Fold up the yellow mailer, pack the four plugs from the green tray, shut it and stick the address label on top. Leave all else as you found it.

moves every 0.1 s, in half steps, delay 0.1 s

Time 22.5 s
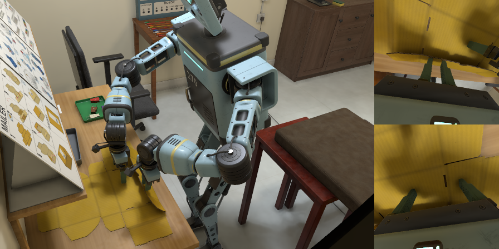C537 R440765510499600500459500591105e443689584 L471749479490599511451486586027e541676436

L469476466504438503500e499486498
L459488463505438504512
L456496462506438504500
L454500463506438504512
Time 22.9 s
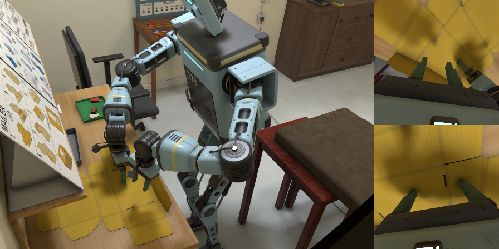C537 R440765510499600500459500591105e443689584 L465743473484598507419483557051e541673436

L452502464507438505500
L452504464508440507512
L453506465508440507500
L452508464508438507512
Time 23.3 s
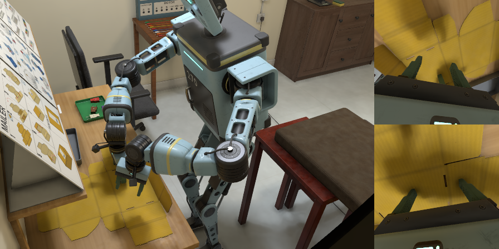C537 R440765510499600500459500591105e443689584 L455743465478598503403478513075e538675437

L452508464511440508500
L451510466512440510503e479506508
L451510466512440510500
L451510466514440511500
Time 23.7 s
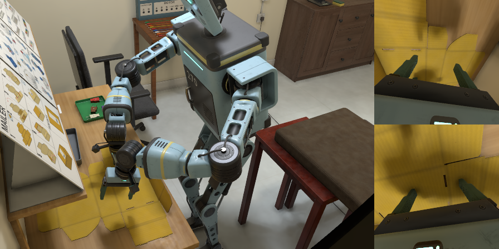C537 R440765510499600500459500591105e443689584 L445744458472596499410473466090e533677439

L453510465514440511500
L453512465514442511500
L451512466515442512500
L453514465515442512500
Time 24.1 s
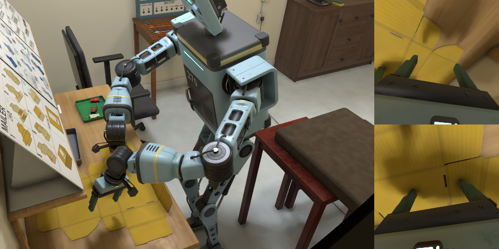C537 R440765510499600500459500591105e443688584 L435746451466594495436473428090e528680442

L453514465518442513500
L454518467519442515500
L456522466519442515500
L460528469521444514500
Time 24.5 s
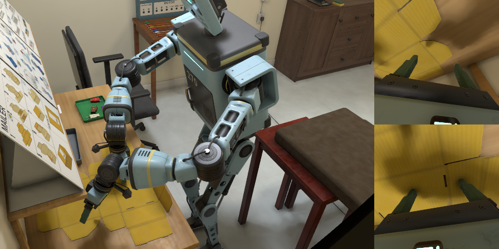C537 R440765510499600500459500591105e443688584 L425748444460591491477480405090e522684445

L465534475522444516500
L473542482522444516500
L485548488520448517500
L492550493518456513500
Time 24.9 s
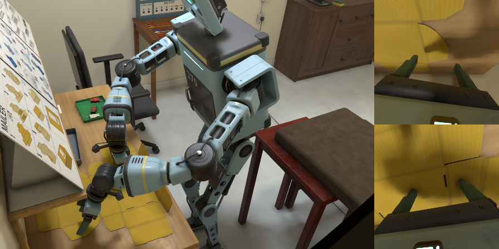C537 R440765510499600500459500591105e443688584 L417755438455588487521497402090e517690451

L496542497511474508500
L497528499
hold
L497506499500500500500
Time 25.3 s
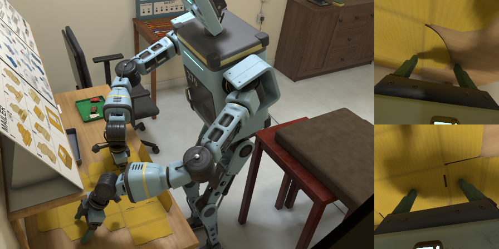C537 R440765510499600500459500591105e443688584 L417764438452586485542507409090e516695453

hold
hold
L492506506
L487506514
L480506519
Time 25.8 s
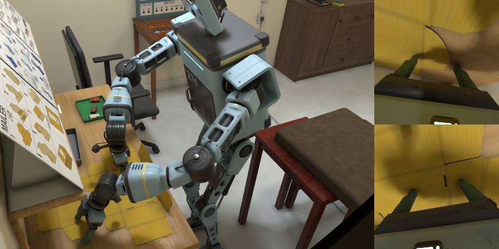C537 R440765510499600500459500591105e443688584 L417764438452586484542506409091e516695453

L479506520
L483506515
L489506510
L489500510
